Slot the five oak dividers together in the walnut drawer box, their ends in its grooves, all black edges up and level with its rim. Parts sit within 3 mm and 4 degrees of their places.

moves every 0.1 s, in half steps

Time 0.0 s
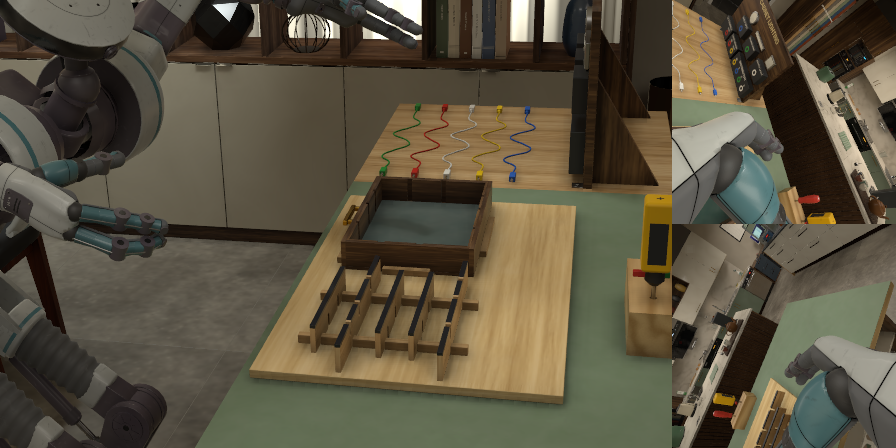C523 R430631585582514556546541421119t521486652i530630654m506630655e328719567 L516604701564521427438459433119t521514652i530370654m506370654e444570830

hold
R500496500 L500496500
R500490500e493486500 L498488501e487480498
R498480501e487476501 L498478501e479462496
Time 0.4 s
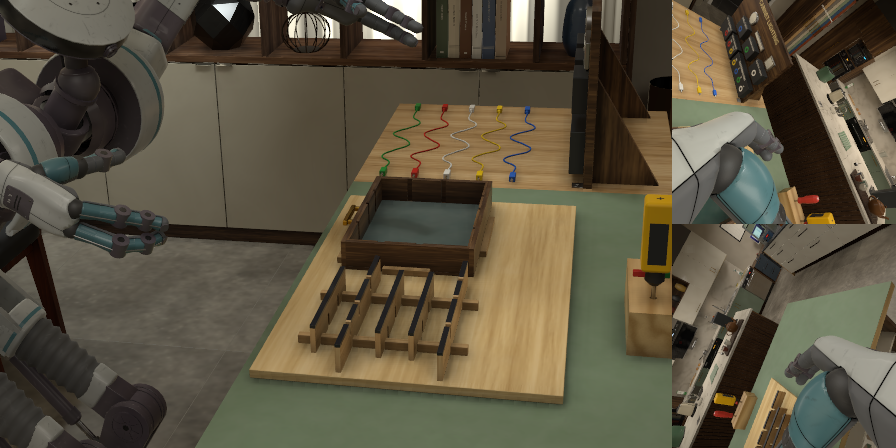C523 R430629585582514556546541421119t521486652i530630654m506630655e328717567 L516602701564521427438459433119t521514652i530370654m506370654e443569830

R496468500e487466501 L496466500e475450493
R497460499e488458500 L497462499500500500500e477446492
R500454500e489450497 L500452500e475442493
R500448500e489442493 L501446502e475442496
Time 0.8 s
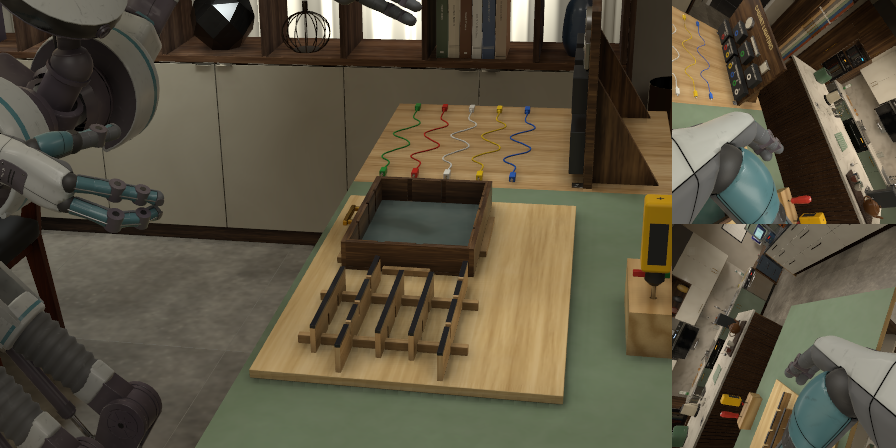C523 R430620585582514556547541421119t521486652i530630654m506630655e325708567 L516592701564521426437459434119t521514652i530370654m506370654e437557829

R500448500499500498500e492446493 L498448501e479444496
R500452500e493450495 L498452501e483448494
R500460500e495458499 L500460500e485452495
R500460500e496458498 L500460500e486454496
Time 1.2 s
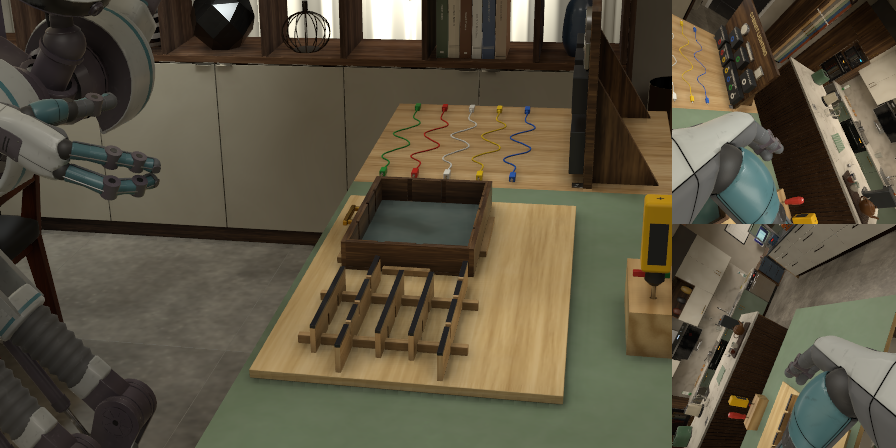C523 R430610585582514556547540421119t521486652i530630654m506630655e324697565 L515582701564521426437459433119t521514652i530370654m506370654e433546828

R500460500e497458499 L500460500e488454495
R500458500e496456498 L500458500e488452495
R500458500e497458499 L500458500499500498500e488452495
R498460501e497460502 L498460501e489452497
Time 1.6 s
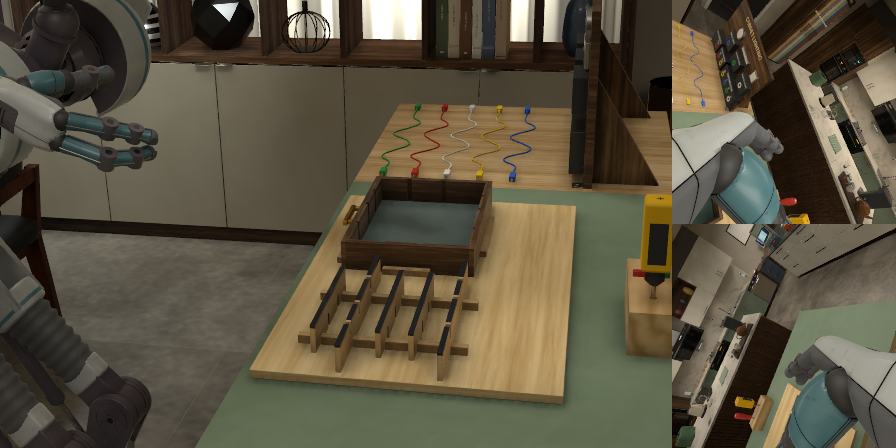C523 R430601585582514556547540421119t521486652i530630654m506630655e323688565 L515573701565520426437459434119t521514652i530370654m506370654e430536827

R498458501e497458502 L498458501e488450495
R500456500e496454500 L500456500e487448494
R500454500e497452499 L500454500e485448495
R500454500e496454500 L498454501e485448495
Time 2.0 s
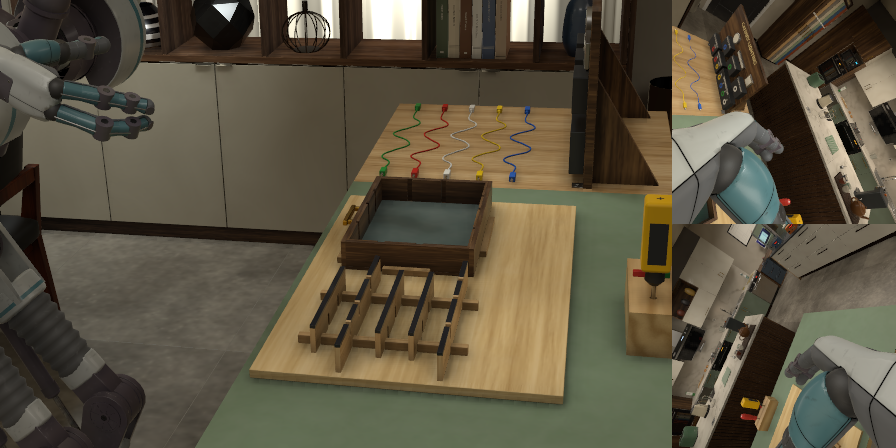C523 R430591585582514556547540421119t521486652i530630654m506630655e322678565 L515563701565520426437459434119t521514652i530370654m506370654e428525827

R498456501e497456502 L498454501e485448495
R498458501e495458503 L498456501e487448494
R500456500e495456503 L500456500e487446494
R500456500e493454504 L500456500e486444492
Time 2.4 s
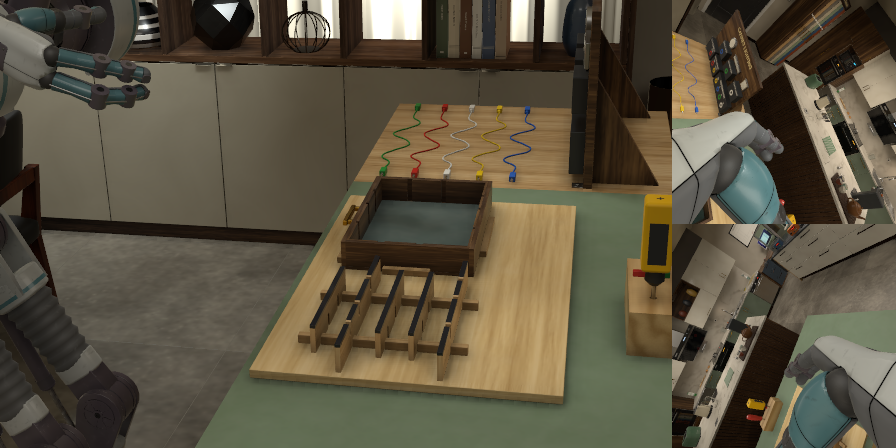C523 R429581585582514556547540421119t521486652i530630654m506630655e322668565 L515553701565520426437459434119t521514652i530370654m506370654e425514825

R500456500e491456505 L500456500e486444492
R500458500e492456507 L498458501e485444490
R500460500e491456508 L500460500e485442490
R502468499e486462512 L502470499e488444486
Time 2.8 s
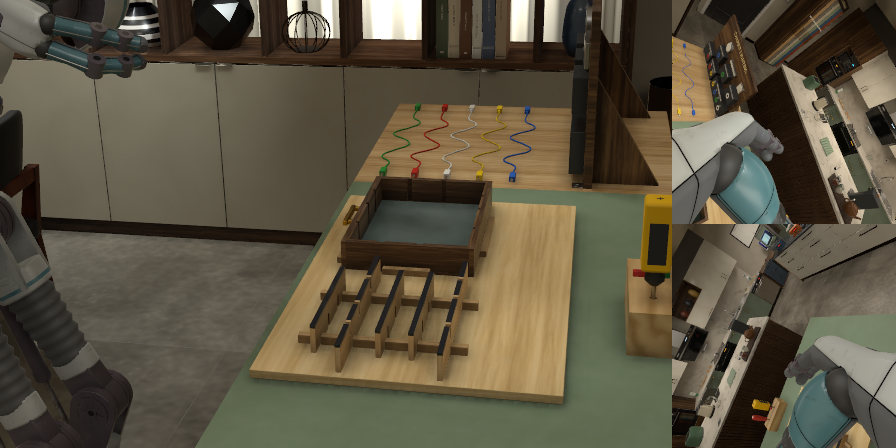C523 R429572585582514556547540421119t521486652i530630654m506630655e320658567 L515544701565520426437459434119t521514652i530370654m506370654e422501824

R502478499e486470515 L504480500501500502500e494448485
R503490498e485478511 L506492499e498466488
R503500498501500502500 L506504499501500502500e502486492
R504506500 L504510500e504502495
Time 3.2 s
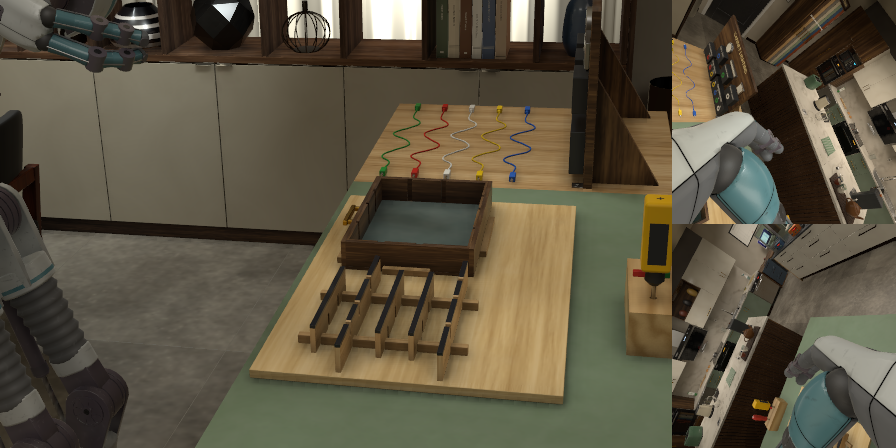C523 R430571585582514556547541422119t521486652i530630654m506630655e317654569 L516545701564522427438459433119t521514652i530370654m506370654e421494821

Le498502501
R498494501
hold
R498498501t500501500i500499500m500499500
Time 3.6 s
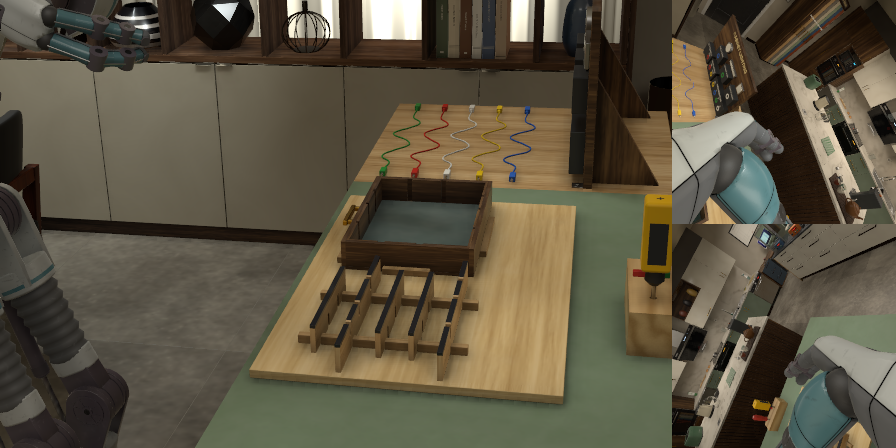C523 R430571585582514556547541421119t521486652i530630654m506630655e317654569 L516544701564521426438459434119t521514652i530370654m506370654e421494821

R508506502498498501500t500504501i500496501m500495500
R521516504497496502500t500508501i500493501m500492500
R537530509493492504500t500510501i500491501m500490500
R552542514490488506500t500511500i500490500m500489500
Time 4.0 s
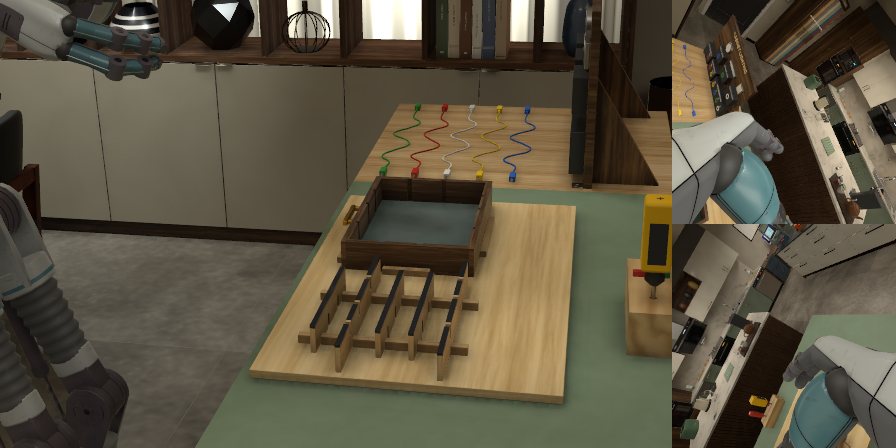C523 R436576586579518559549539422103t522496653i530620655m506621654e317654569 L516544701564521427438459433119t521514652i530370654m506370654e421494821

R563550517488484507500t500510500i500490500m500489500
R568556519488482507500t500510500i500490500m500489500
R571560519486482508500t500510500i500490500m500489500
R571564519485482506500t500511500i500489500m500489500
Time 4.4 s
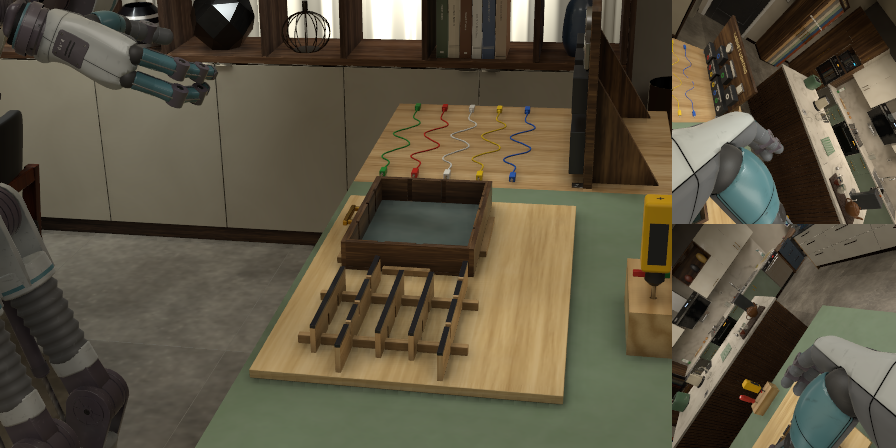C523 R450589591569529567558534426077t522509653i530607655m506606654e319650567 L516544701564521427438459433119t521514652i530370654m506370654e421494821

R573564518485482506500t500511500i500490500m500489500
R574564520485482506500t500511500i500490500m500489500e529486486
R574562520486482503500t500510500i500490500m500489500e538490490
R574564520486482503500t500509500i500489500m500489500e544496493
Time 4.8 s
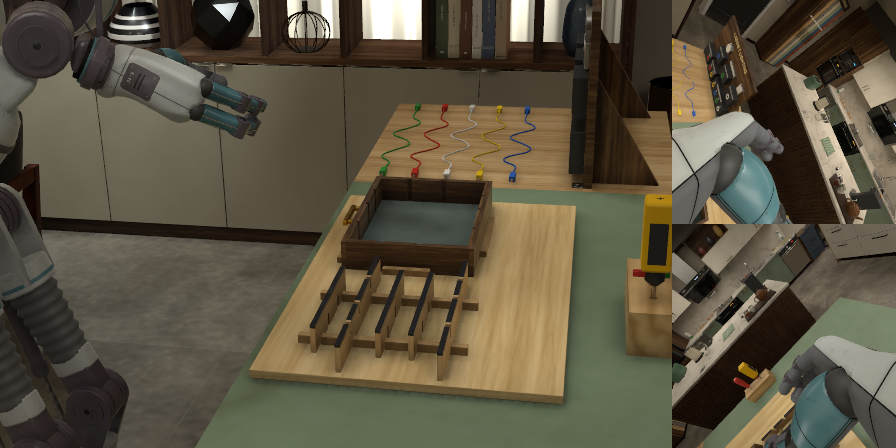C523 R466604595557539572567529431050t522522653i530594655m506592655e325647564 L516544701565521427438459433119t521514652i530370654m506370654e421494821

R574562520484484504500t500509500i500489500m500489500e550500494
R572564521483484503500t500509500i500489500m500489500
R573564523485482502500t500510500m500493500
R572564521485482502500t500510500i500493500m500495500
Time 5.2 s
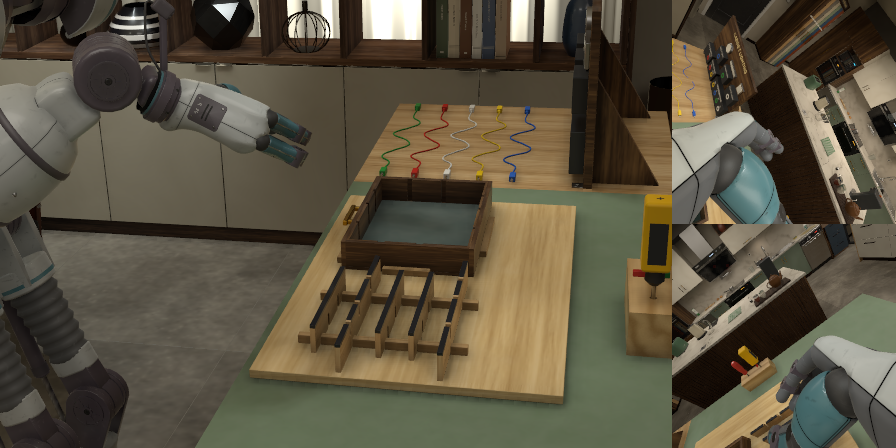C523 R481618600546549574575524438027t522533653i530581655m506580655e336648564 L516544701565521427438459433119t521514652i530370654m506370654e421494821

R574564520485482502500t500501499i500496499m500498499
R573566523484484500500t501509497i500490497m500494498e569526520
R573566523484484500500t500501500i500498500m500498500e569528525
R572566521484484500500t500501501
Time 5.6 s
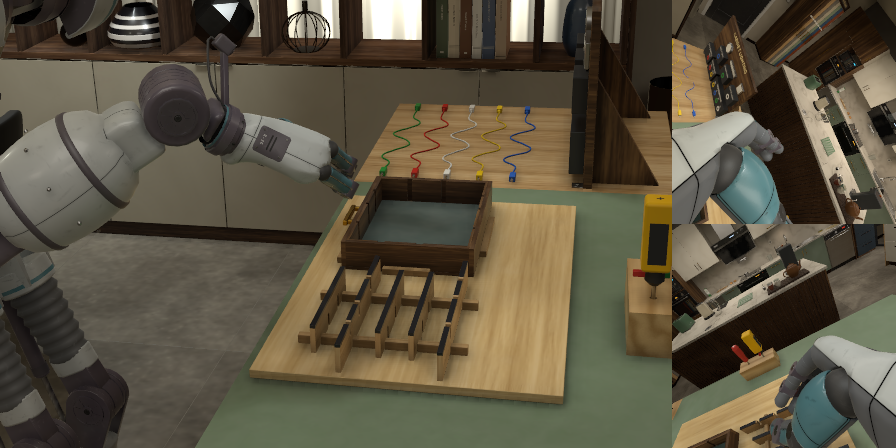C523 R496633604536558574582518446016t522539652i530575654m506576654e351653567 L516544701565521427438459433119t521514652i530370654m506370654e421494821

R572564521486482499500t499499501
R570566522485482497500t500506499i500496499m500498500
R570566522485484497500t500501500i500501500m499500500
R570568522483484498500i500501500m500501500
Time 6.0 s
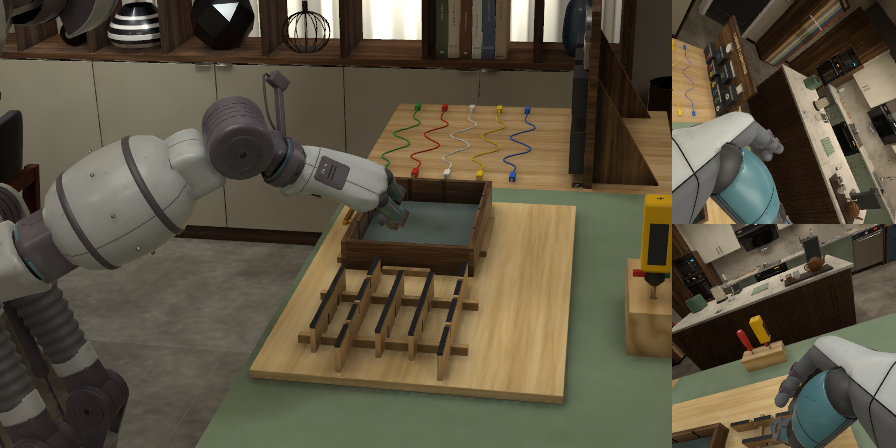C523 R511647609526565571589512456014t522540653i530575654m505576654e365656573 L516544701565521427438459433119t521514652i530370654m506370654e421494821

R570568522485484497500m500501500e566516534
R570566522484484496500e565516537
R570568522484484496500e562512536 L500500500
R568568521484484496500e562508536
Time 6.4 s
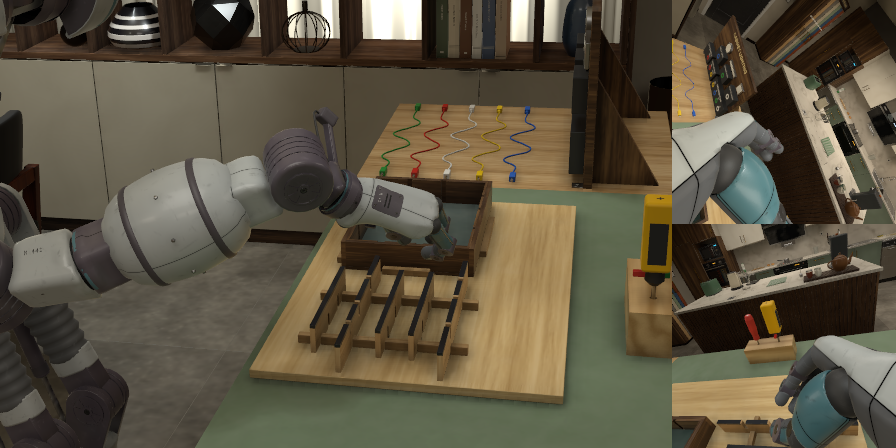C523 R525662613519573566594505468017t522539653i530577655m506577654e379659580 L516544701565521427438459433119t521514652i530370654m506370654e421494821

R565568521486486496500
R559566519488486495500
R546560515491490496500
R533552509492494498500
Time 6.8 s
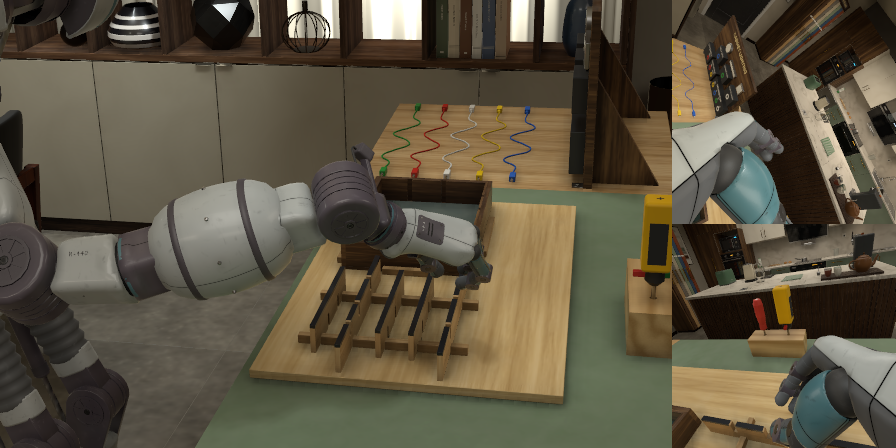C523 R536677617514577562597501477017t522539653i530577655m506577654e390660587 L516544701564521427438459433119t521514652i530370654m506370654e421494821

R516540504495496499500
R507524500
R500514500499500498500
hold
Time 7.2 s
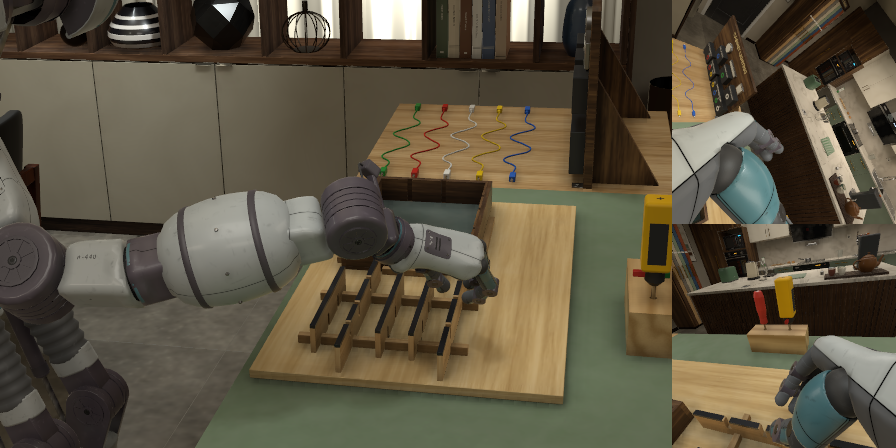C523 R538681617514578561598500478017t522539653i530577655m506577654e392660589 L516544701564521426437459433119t521514652i530370654m506370654e421494821

R500500500
hold
hold
hold
R497510506
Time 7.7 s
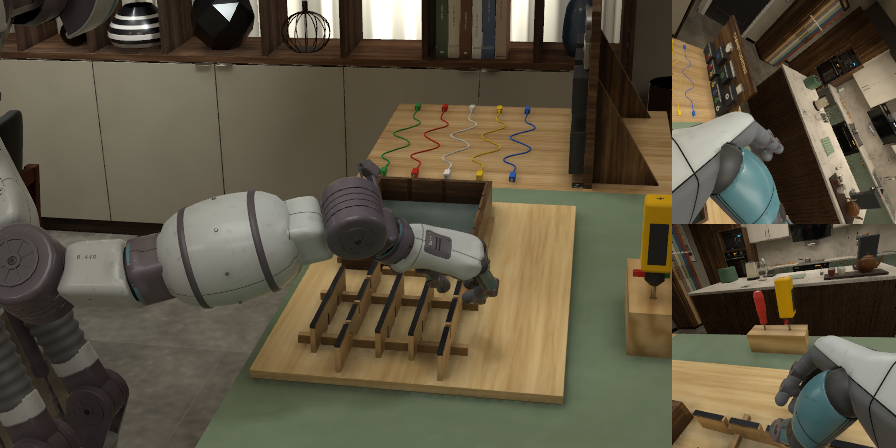C523 R538681617514578561598500478017t522539653i530577655m506577654e392661589 L516544701564521426437459433119t521514652i530370654m506370654e421494821

R495522512499500498500
R495538512
R498544508e495520515
R500542504e497518515
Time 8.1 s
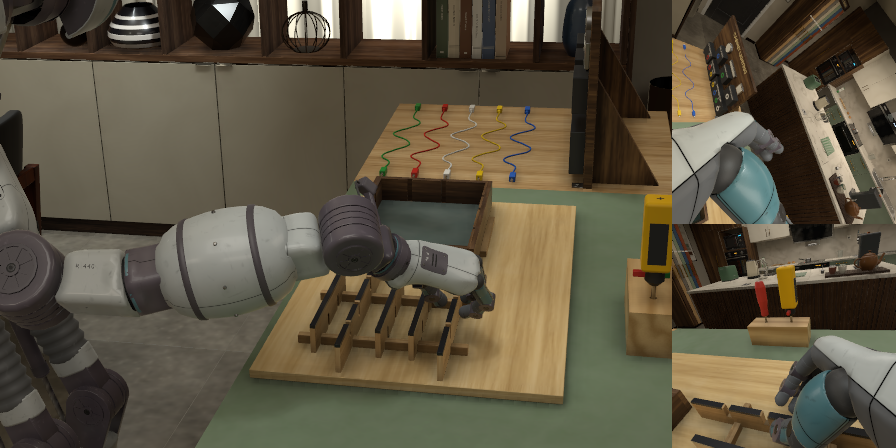C523 R537690619514578560598499478017t522539653i530577655m506577654e390664591 L516544701564521426437459433119t521514652i530370654m506370654e421494821

R501534502e497512511
R499516498e498506504
hold
hold
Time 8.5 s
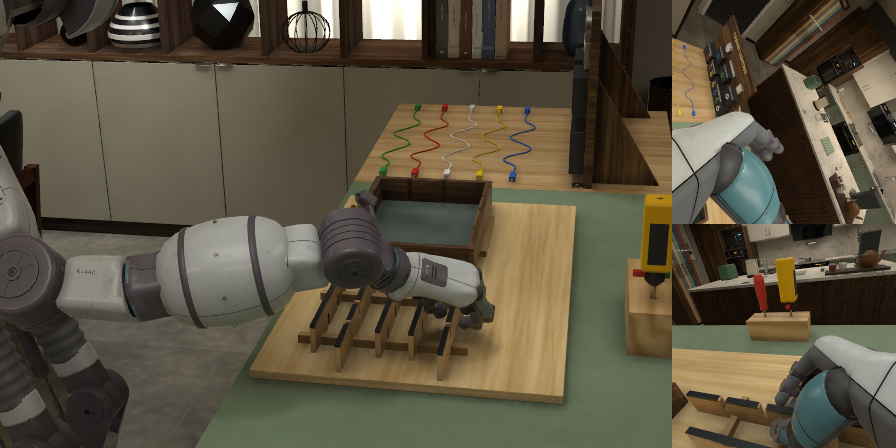C523 R537693619514578560598499478017t522539653i530577655m506577654e390666592 L516544701564521426437459433119t521514652i530370654m506370654e421494821

hold
Rt500501500i500498500m500499500
Rt500505500i500495500m500495500
hold
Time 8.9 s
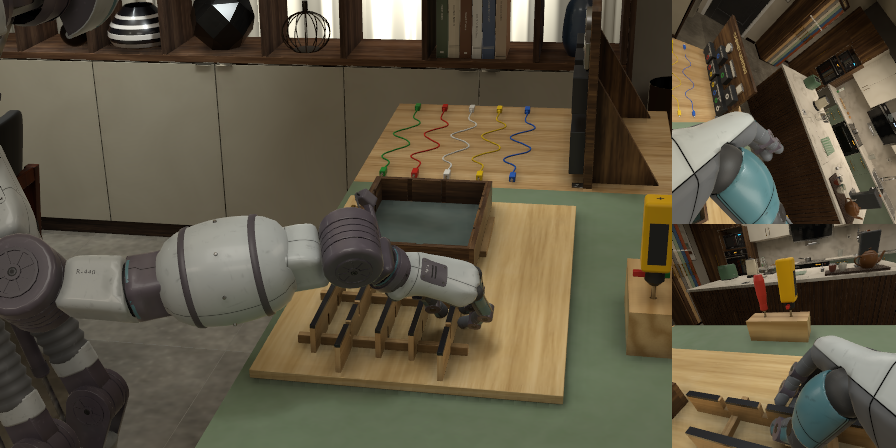C523 R537693619514578560598499478012t522541653i530573655m506574654e390666592 L516544701564521426437459433119t521514652i530370654m506370654e421494821

Rt500504500i500495500m500495500
Rt500504500i500495500m500495500
Ri500495500m500495500
Rt500499500i500499500m500495500
